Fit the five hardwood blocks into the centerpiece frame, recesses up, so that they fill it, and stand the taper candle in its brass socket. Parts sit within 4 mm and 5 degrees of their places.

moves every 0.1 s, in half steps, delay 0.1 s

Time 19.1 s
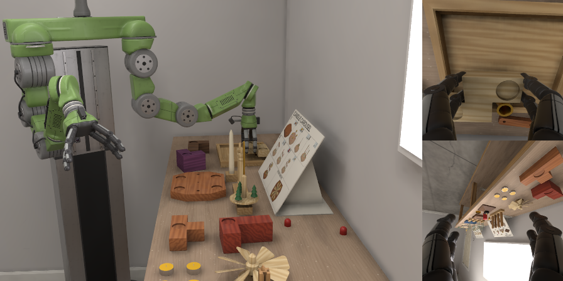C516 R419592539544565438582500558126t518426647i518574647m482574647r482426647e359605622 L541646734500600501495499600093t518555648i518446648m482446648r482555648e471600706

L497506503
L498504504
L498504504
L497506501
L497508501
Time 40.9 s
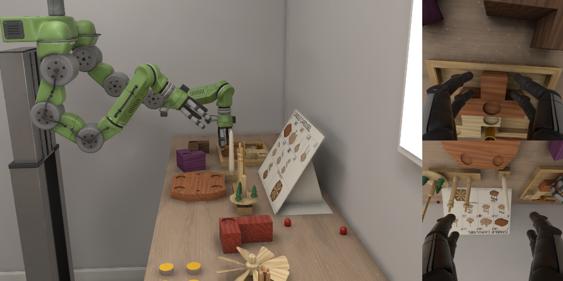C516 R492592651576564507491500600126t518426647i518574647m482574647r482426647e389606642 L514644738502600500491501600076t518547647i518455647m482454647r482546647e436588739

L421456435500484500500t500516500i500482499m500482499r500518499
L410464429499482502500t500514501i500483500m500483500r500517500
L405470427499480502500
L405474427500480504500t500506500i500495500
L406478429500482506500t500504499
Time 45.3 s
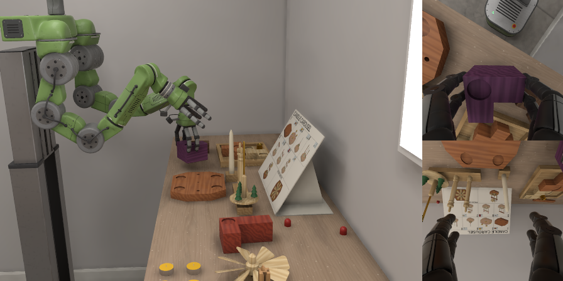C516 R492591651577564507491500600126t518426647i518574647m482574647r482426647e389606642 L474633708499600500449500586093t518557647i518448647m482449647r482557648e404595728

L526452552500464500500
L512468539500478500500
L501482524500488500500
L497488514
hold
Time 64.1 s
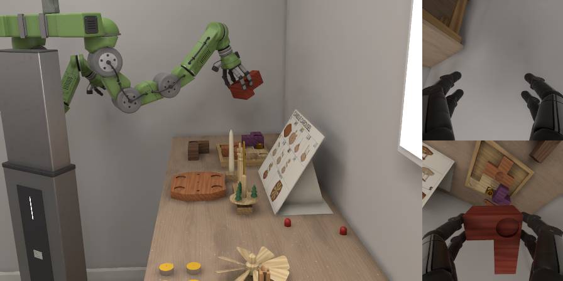C516 R531576737538591518446506584093t518447648i518555647m482555647r482447648e454568699 L373592814542565563417500555112t518564647i518436647m482436647r482564646e318607729

hold
hold
hold
hold
hold
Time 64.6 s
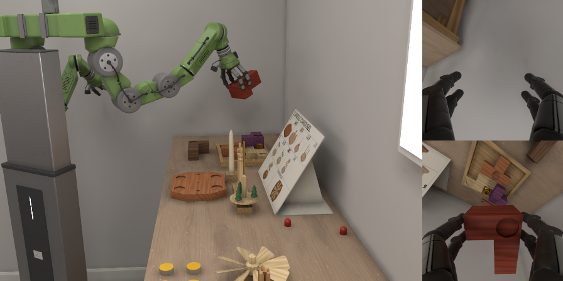C516 R530576739537591519445506583093t518447648i518555647m482555647r482447648e453568701 L371592814541565564416500554112t518564647i518436647m482436647r482564646e317607728

hold
hold
hold
hold
R491508505501502503500
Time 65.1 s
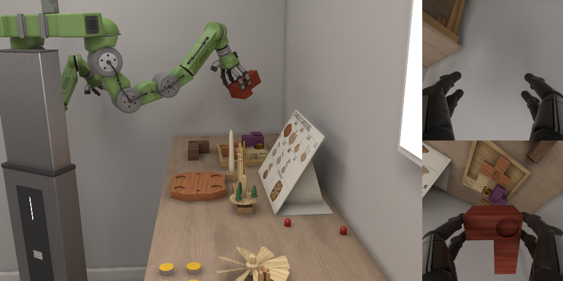C516 R530576739538591519445506583093t518447648i518555647m482555647r482447648e453568701 L371592814542565564416500554112t518564647i518436647m482436647r482564646e317607728

R487524512502506505500
R478544521500514511500
R472560532500522517500
R468576541498530527500
R467586545497538533500
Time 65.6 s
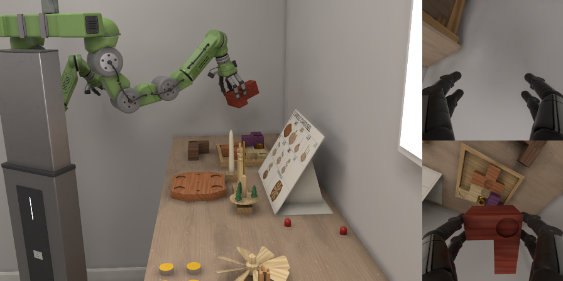C516 R526588745529595514456500590092t518447648i518555647m482555647r482446648e452572704 L371592814541565564416500554112t518564647i518436647m482436647r482564646e317607728

R467592545495542533500
R467592543492540529500
R470580535493534523500
R476566527495524517500
R482548517498514510500
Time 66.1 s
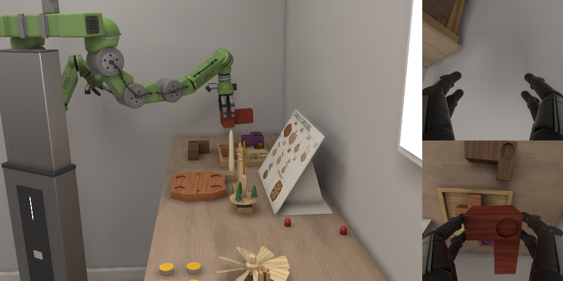C516 R517615757502600500492500600092t518447648i518555647m482555647r482446648e455576714 L371592814541565564416500554112t518564647i518436647m482436647r482564646e317607728

R488530508500508504500
R493516501
R496506498
R497500497
hold
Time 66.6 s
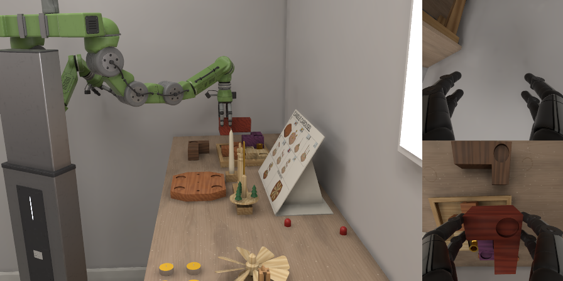C516 R516621758500600500496500600092t518447648i518555647m482555647r482446648e455579715 L371592814541565564416500554112t518564647i518436647m482436647r482564646e317607728

hold
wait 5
R494496498499500497500
R492500499500500496500
R491504501500500494500
R494504500
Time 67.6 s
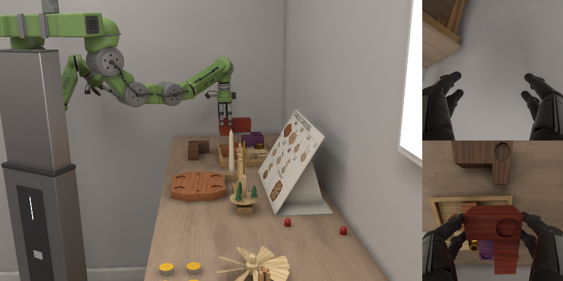C516 R516622758502600500495500600092t518447648i518555647m482555647r482446648e454581714 L371592814541565564416500554112t518564647i518436647m482436647r482564646e317607728

R496504498
R498506499
R496506498
R496504498
R496504498
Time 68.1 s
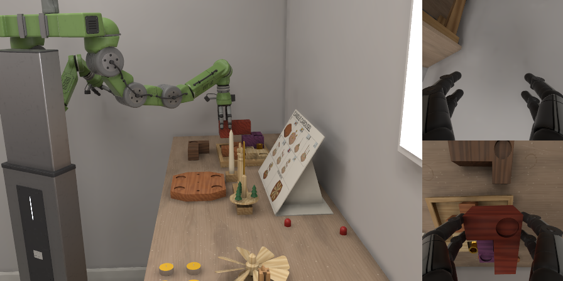C516 R515625758503600500495500600092t518447648i518555647m482555647r482446648e453583714 L371592814541565564416500554112t518564647i518436647m482436647r482564646e317607728

R496504498
R496506498
R496506498
R496506500
R496506500
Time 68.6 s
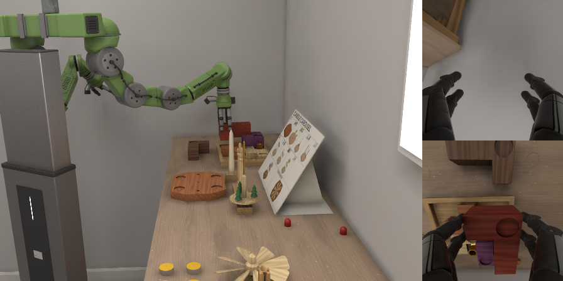C516 R515627758503600500495500600092t518447648i518555647m482555647r482446648e453584714 L371592814541565564416500554112t518564647i518436647m482436647r482564646e317607728

R496506498
R496504498
R496504498
R496504498
R496506498
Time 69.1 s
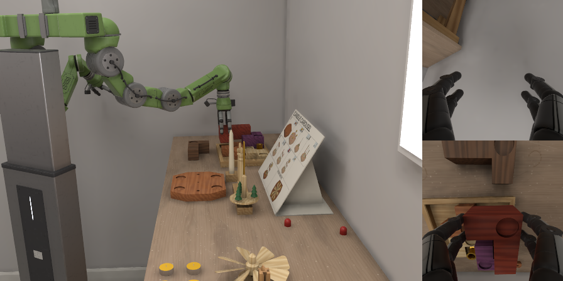C516 R515630758502600500495500600092t518447648i518555647m482555647r482446648e453585714 L371592814541565564416500554112t518564647i518436647m482436647r482564646e317607728

R496506498
R496504498
R496504498
R497506497
R499506497
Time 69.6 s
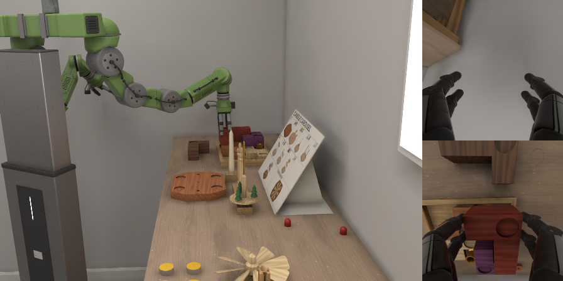C516 R515633758503600500495500600092t518447648i518555647m482555647r482446648e452587714 L371592814541565564416500554112t518564647i518436647m482436647r482564646e317607728

R499504497
R500504496
R500504496
R497506497
R497506497
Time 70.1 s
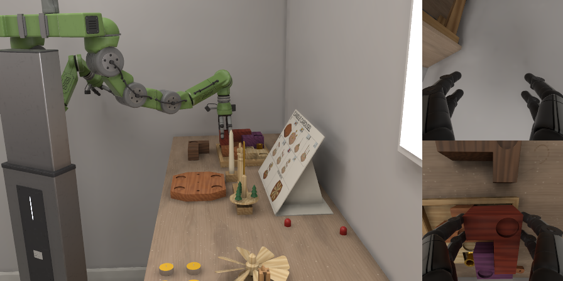C516 R516636758503600500495500600092t518447648i518555647m482555647r482446648e453588713 L371592814541565564416500554112t518564647i518436647m482436647r482564646e317607728

R499506497
R499504497
R497504497
R496506498
R496506498
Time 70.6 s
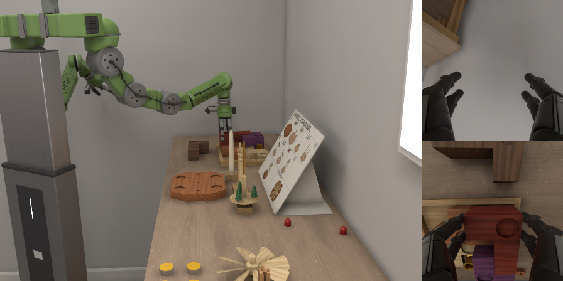C516 R516639757502600500495500600092t518447648i518555647m482555647r482447648e452589713 L371592814541565564416500554112t518564647i518436647m482436647r482564646e317607728

R496506498
R496506498
R496504498
R496504498
R496504498
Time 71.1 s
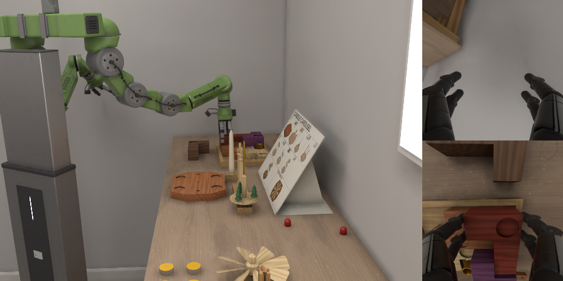C516 R516642757503600500495500600092t518447648i518555647m482555647r482447648e452590713 L371592814541565564416500554112t518564647i518436647m482436647r482564646e317607728

hold
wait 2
R496498498t500513500i500478501m500479501r500520500
Rt500501500i500500501m500500501r500500501
R496496498t500499500i500501500m500501500r500499500
Rt500499500i500501500m500501500r500499500
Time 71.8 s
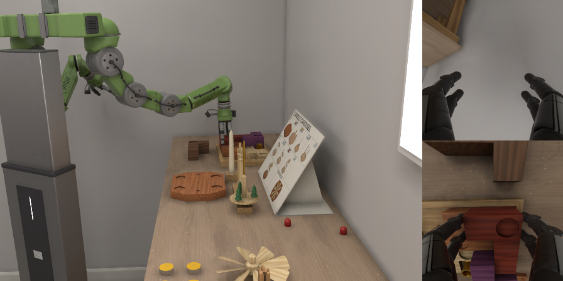C516 R516642757503600500495500600097t518445647i518557647m482558648r482444648e452591712 L371592814542565564416500554112t518564647i518436647m482436647r482564646e317607728

Rt500498500i500501500m500501500r500499500
R496496498t500498500i500502500m500502500r500498500
R496484498t500491500i500507500m500507500r500491500
R494468498500496500500t500493499m500506499r500492499
R486452492499482502500i500503499m500503499r500496499
R472446484499464502500r500499499
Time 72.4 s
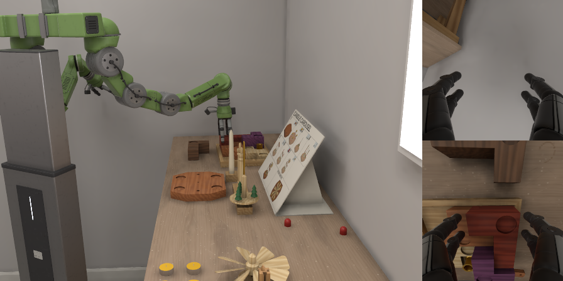C516 R515636757503600500490500599111t518436647i518564647m482564647r482437647e452589712 L371592814541565564416500554112t518564647i518436647m482436647r482564646e317607728

R454456475499446502500i500500499
R442472468497434501500
R436486465497428501500m500501500
R436496465497426503500
R440502467497426503500
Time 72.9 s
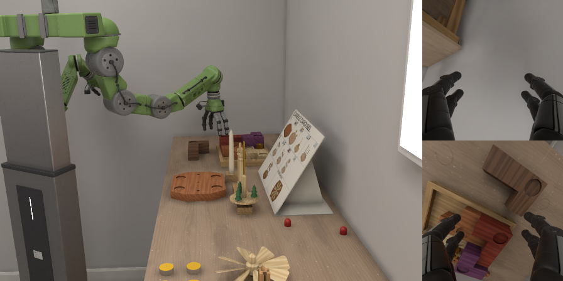C516 R502630750503600501441501581112t518436646i518564646m482564647r482436647e443591707 L371592814542565564416500554112t518564647i518436647m482436647r482564646e317607728

R441506470497428503500
R439510469497428503500
R436514465497428503500
R436516465498434504500e446498463 Le500502500
R442520468498442504500
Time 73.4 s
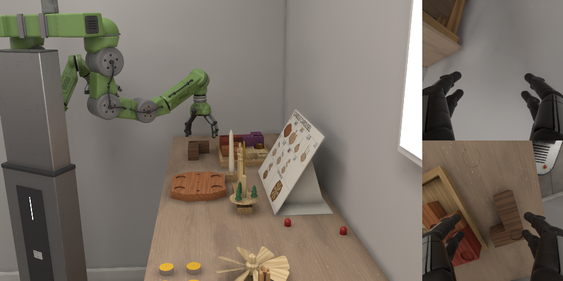C516 R485633741501600501402501521112t518436646i518564646m482564647r482436647e426593695 L371592814542565564416500554112t518564647i518436647m482436647r482564646e317607728

R455526477499458502500
R469530485499474502500
R486522492
R496514498
R498506499498500499500
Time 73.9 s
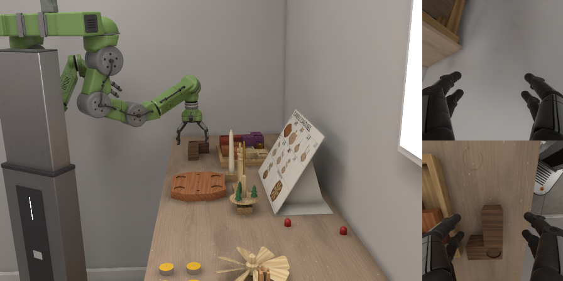C516 R478639737500600500400500500112t518436646i518564646m482564647r482436647e420596691 L371592814542565564416500554112t518564647i518436647m482436647r482564646e317607729

hold
R497498497500500500500
R499498497
hold
R498500499t500503500i500497500m500498500r500502500
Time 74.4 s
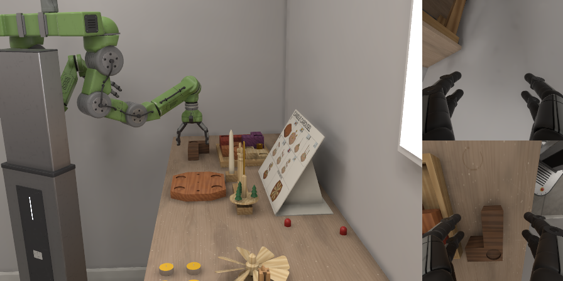C516 R478639737500600500400500499112t518436646i518564646m482564647r482436647e420596691 L371592814542564564416500554112t518564647i518436647m482436647r482564646e317607728

R498508499t500509500i500491500m500492500r500507500
R501516498t500512500i500488500m500489500r500511500
R501522498i500488500m500489500r500511500
R498526499502498501500t500506500i500488500m500489500r500511500
R498526499t500504500i500495500m500488500r500511500
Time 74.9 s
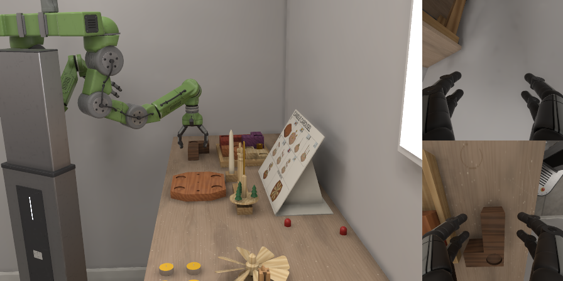C516 R478644737499600500400499499084t518449646i518549646m482551647r482449647e420598691 L371592814542565564416500554112t518564647i518436647m482436647r482564646e317607728

R499524497501500498500t500505500i500495500m500495500r500504500
R499520497t500506500i500495500m500495500r500504500
R498516499t500498500m500496500r500504500
Rt500507500i500482498m500481498r500519498
Rt500502500i500499500m500499500r500502500
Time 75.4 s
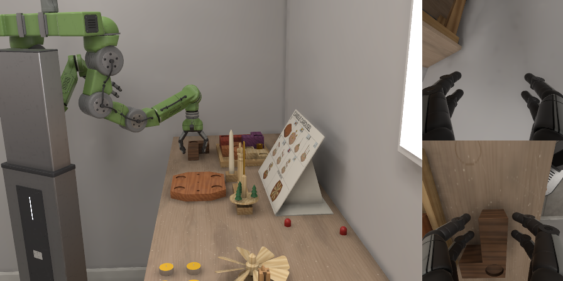C516 R479649737500600500400500499070t518454647i518539646m482539647r482461647e419601690 L371592814542565564416500554112t518564647i518436647m482436647r482564646e317607728

Rt500504500
Rt500501500
hold
hold
R498500499
hold
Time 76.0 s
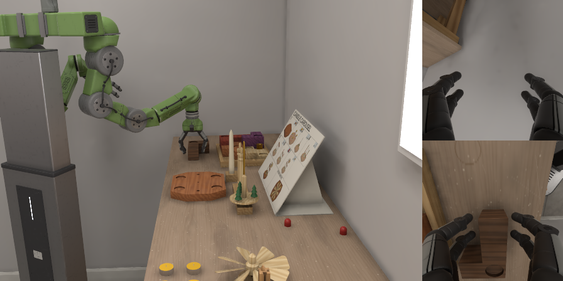C516 R479649737500600500400500499068t518458646i518541646m482542647r482459647e419601690 L371592814542565564416500554112t518564647i518436647m482436647r482564646e317607728

R501500498
hold
hold
R498498499
Rt500506500i500494500m500494500r500506500
Rt500511500i500489500m500489500r500511500
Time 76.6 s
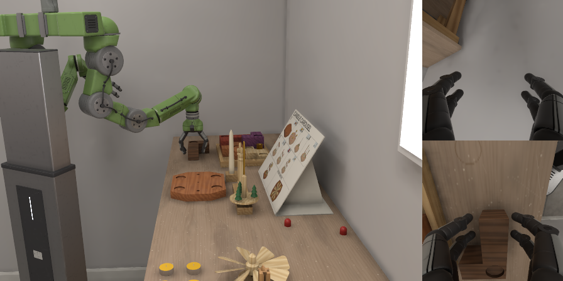C516 R479649737500600500400500499066t518459647i518541646m482541647r482459647e419601690 L371592814542565564416500554112t518564647i518436647m482436647r482564646e317607728

Rt500512500i500488500m500488500r500512500
Rt500504500i500497500m500496500r500503500
Rt500506499i500490498m500490498r500510498
Rt500515496i500476493m500476493r500523493
Rt500525491i500463486m500463485r500536485
Rt500526490i500464485m500463484r500536484
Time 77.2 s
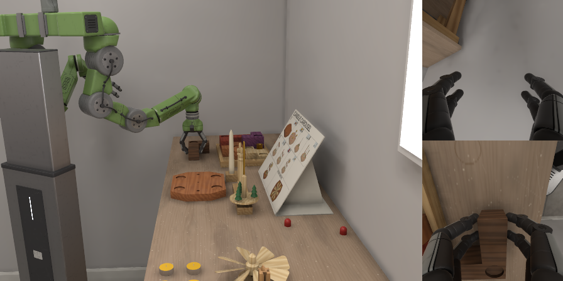C516 R479649737500600500400500499044t518470646i518530646m482530646r482470646e419601690 L371592814542565564416500554112t518564647i518436647m482436647r482564646e317607728

Rt500525491i500465486m500464485r500536485
Rr500535486
Rm500465486
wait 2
R498480499
R501462498500498500500
R511438494500486500500
R524422488502470501500
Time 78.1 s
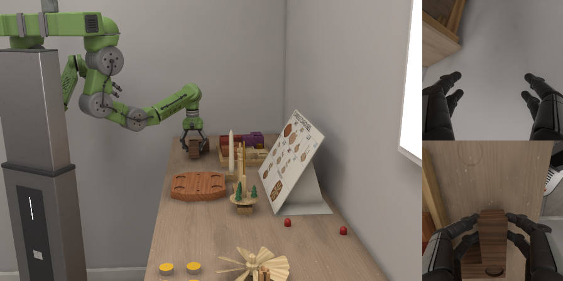C516 R479646737500600500400500498043t518471646i518529646m482530646r482471646e420599691 L371592814542565564416500554112t518564647i518436647m482436647r482564646e317607728

R553418481502452501500
R578428473502440501500
R591446468503434499500
R593464467503432499500
R592476466501430498500
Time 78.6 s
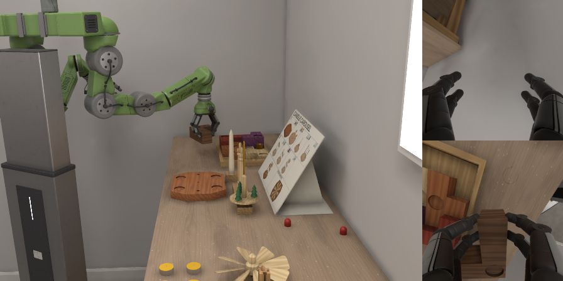C516 R498627731499600500414499448043t518471646i518529646m482530646r482471646e435582694 L371592814542564564416500554112t518564647i518436647m482436647r482564646e317607728

R589480467501430498500
R589486467503430499500
R593488469503430499500
R598494466503430499500
R602500466503434497500t500523491i500466486r500534486e584476500 Le501498503
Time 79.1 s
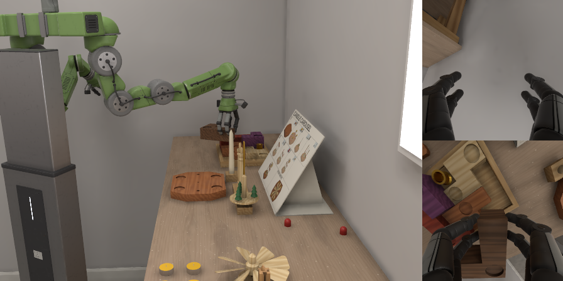C516 R520624723498600499458499409043t518471646i518529646m482530646r482471646e450573695 L371592814542564564416500554112t518564647i518436647m482436647r482564646e317607728

R595512469503444497500e579490498 Le501498503
R580520474502456496500
R548526483501472498500
R520528493501486498500t500524492i500465486m500464485r500535485
R501522498
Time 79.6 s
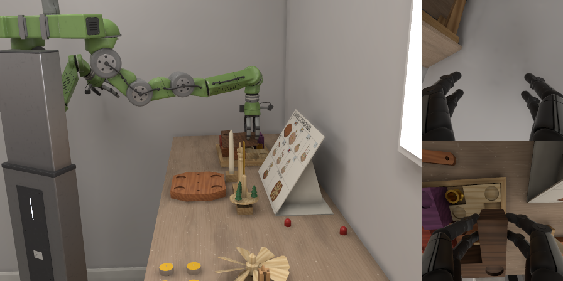C516 R544630715498600499504499400042t518471645i518529646m482530646r482471646e470567695 L371592814542565564416500554112t518564647i518436647m482436647r482564646e317607728

R496512500
hold
hold
hold
hold
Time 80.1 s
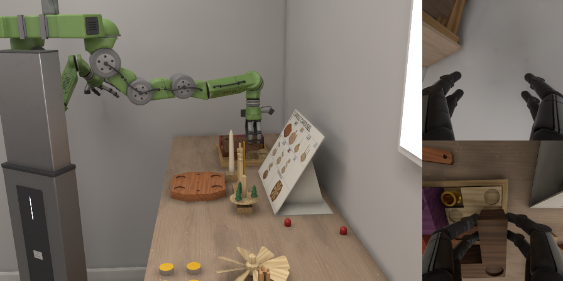C516 R544633716500600499505499400042t518471645i518529646m482530646r482471646e470568695 L371592814542565564416500554112t518564647i518436647m482436647r482564646e317607728

hold
R494494500
R492494499
R494496500501500503500
Re504508502
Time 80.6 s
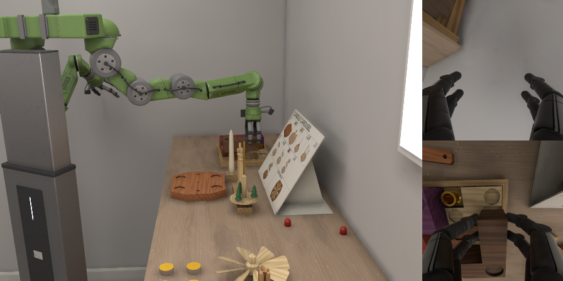C516 R544633716500600500505500400042t518471645i518529646m482530646r482471646e470569695 L371592814542565564416500554112t518564647i518436647m482436647r482564646e317607728

R496494498
hold
R493496495500502504500
R492498493500502506500
R494500493
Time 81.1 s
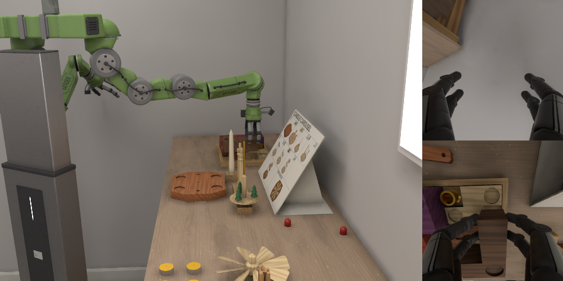C516 R544633715497600500504500400042t518471645i518529646m482530646r482471646e470569694 L371592814542565564416500554112t518564647i518436647m482436647r482564646e317607728

R495504496
R494506498
R494506498499500502500
R494506500
R496504500
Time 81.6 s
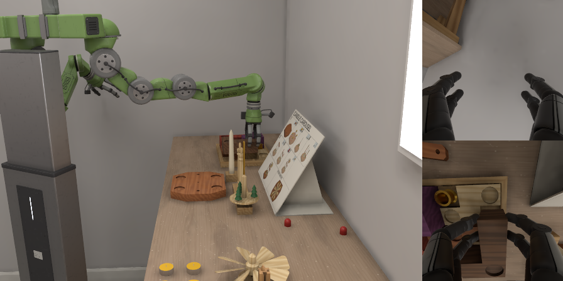C516 R544636715497600499504499400042t518471645i518529646m482530646r482471646e471569694 L371592814541565564416500554112t518564647i518436647m482436647r482564646e317607728

R496504498
R496506498
R496506498
R496504498
R496504500
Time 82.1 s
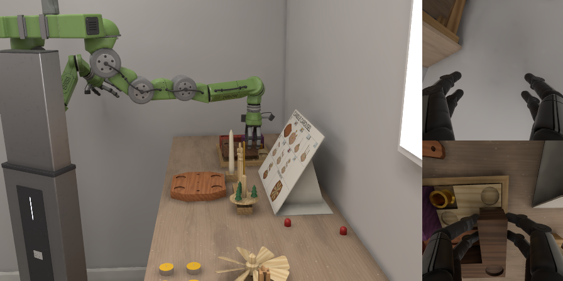C516 R544639715497600499504499400042t518471645i518529646m482530646r482471646e471571695 L371592814541565564416500554112t518564647i518436647m482436647r482564646e317607728

R496506500
R497504501
R499502502
R497504501
R497506501
